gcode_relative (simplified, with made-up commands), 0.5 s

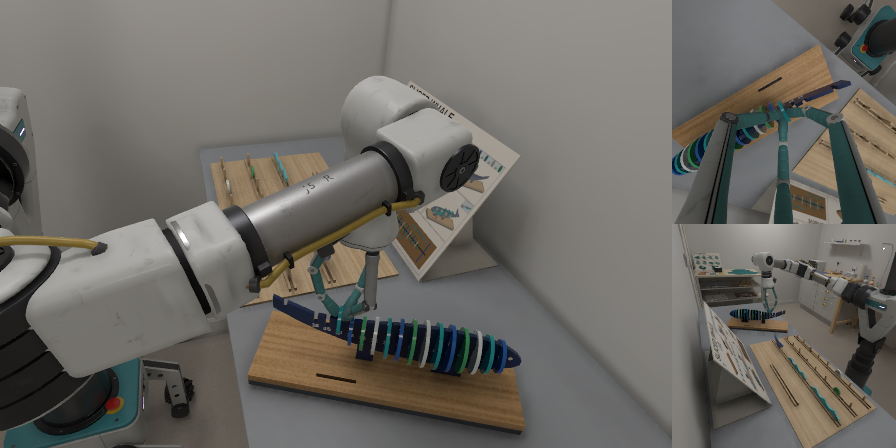R 553 -396 974, -8 5 -100, -5 100 5, 1, tips 0 -6 198, 8 5 200, -5 1 198. Base. Camera 386 -779 1429, 29 76 -59, 95 -32 5

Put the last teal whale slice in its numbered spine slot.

G91 G1 X-0.9 Y-0.5 Z0.4 A0.0 B0.0 C0.0 S0.0
M100 (thumb) 0.0 -4.9 1.8
M100 (index) 9.2 5.1 4.9
M100 (middle) -7.3 3.8 3.5
